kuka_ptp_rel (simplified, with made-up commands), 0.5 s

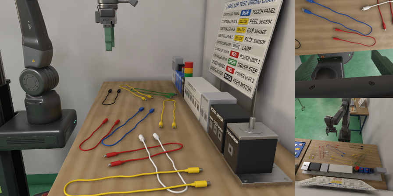R joints 16 5 85 0 89 -16, 380 -158 1166, 0 0 -100, 0 -100 0, 110. Torso joints 432. Base. Camera 455 -1025 1242, 6 95 -30, 100 -6 -1

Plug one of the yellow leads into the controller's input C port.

PTP_REL {A1 -0.78, A2 1.83, A3 1.98, A4 0.24, A5 -5.58, A6 10.17}
GRIP(70.0)
